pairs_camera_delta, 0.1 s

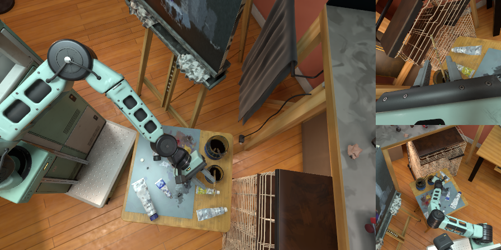R 70 208 726, 67 65 36, -74 65 19, 34. Camera 1617, 4 -31 -95

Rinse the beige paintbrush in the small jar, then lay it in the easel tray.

position x=+12 y=+12 z=+5 rotation rx=+0.1 ry=-0.3 rz=+0.1 grip=-8
